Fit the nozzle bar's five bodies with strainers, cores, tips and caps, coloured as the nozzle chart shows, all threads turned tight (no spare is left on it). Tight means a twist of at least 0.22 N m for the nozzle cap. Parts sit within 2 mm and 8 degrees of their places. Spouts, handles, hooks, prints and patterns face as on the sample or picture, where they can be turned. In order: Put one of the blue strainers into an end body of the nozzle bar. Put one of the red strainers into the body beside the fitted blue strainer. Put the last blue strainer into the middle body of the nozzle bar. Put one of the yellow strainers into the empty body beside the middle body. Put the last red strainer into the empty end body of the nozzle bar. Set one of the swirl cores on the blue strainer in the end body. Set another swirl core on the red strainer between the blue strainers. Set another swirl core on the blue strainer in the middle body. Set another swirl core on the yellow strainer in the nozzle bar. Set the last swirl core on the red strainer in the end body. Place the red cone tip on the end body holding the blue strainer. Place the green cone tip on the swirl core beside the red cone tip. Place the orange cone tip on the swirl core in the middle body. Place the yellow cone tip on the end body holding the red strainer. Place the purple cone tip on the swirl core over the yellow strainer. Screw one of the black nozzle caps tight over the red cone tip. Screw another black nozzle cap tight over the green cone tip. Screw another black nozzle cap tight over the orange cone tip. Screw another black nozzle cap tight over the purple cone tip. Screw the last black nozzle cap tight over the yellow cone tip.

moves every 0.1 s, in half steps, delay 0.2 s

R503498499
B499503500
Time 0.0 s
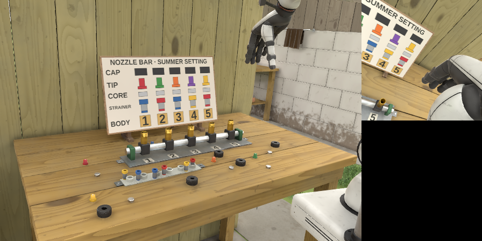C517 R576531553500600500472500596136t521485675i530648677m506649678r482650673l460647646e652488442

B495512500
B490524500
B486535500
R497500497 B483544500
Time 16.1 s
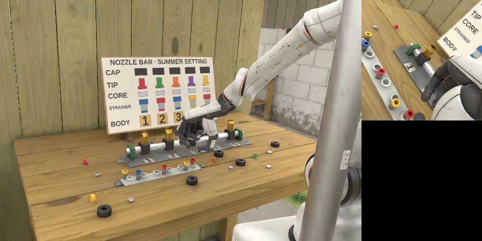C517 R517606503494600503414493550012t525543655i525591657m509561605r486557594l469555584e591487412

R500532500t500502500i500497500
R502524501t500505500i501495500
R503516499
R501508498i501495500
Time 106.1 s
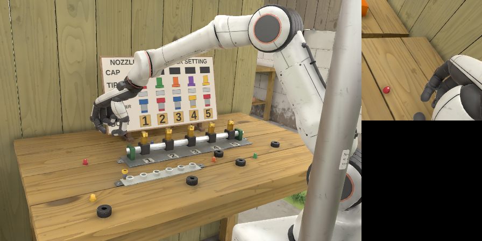C517 R441597509499600500411499546011t525544655i525590657m509562605r486557594l469555585e554501439

R445528470500492504500
R463520480
R482508490501498503500
hold
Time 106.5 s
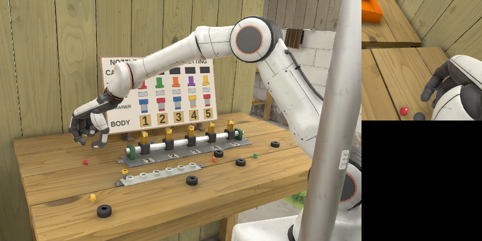C517 R426605501497600501408497540011t525544655i525590656m509562605r486557594l469555585e545507440

hold
hold
R503498499499500502500
hold
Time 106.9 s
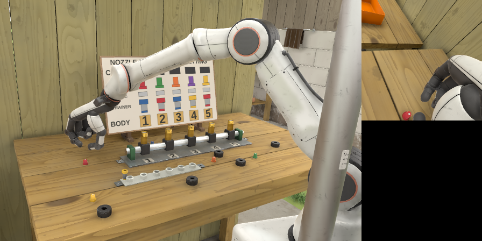C517 R425606501497600501408497539011t525544655i525590656m509562605r486557594l469555585e543509440

R501504498
R499516497
R499530497
R499538497
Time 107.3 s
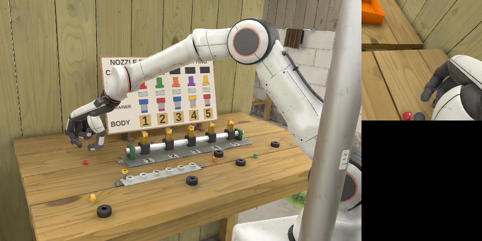C517 R425607501496600501408496539011t525544655i525590656m509562605r486557594l469555585e543509440

R499540497
R501536498
R503526499t500505500i500495500
R504520500
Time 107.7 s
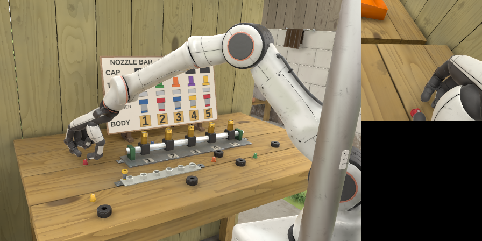C517 R424616500497600501408496539011t525544655i525590657m509562605r486557594l469555585e540511441

R502510501i500495500
Rt500502500i501495500
Rt500502500i501495500
Rt500502500i501495500
